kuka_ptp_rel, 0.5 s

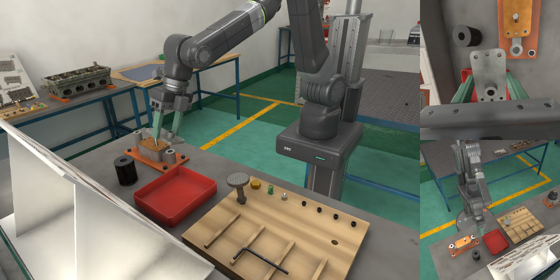R joints 14 36 74 -3 50 78, 636 -220 142, 33 -12 -94, -95 -1 -33, 57. Torso joints 441. Base. Camera 1056 329 465, -65 -60 -46, -65 76 -7

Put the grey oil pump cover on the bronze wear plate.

PTP_REL {A1 10.87, A2 10.54, A3 -17.96, A4 2.39, A5 24.01, A6 -12.21}
GRIP(49.2)
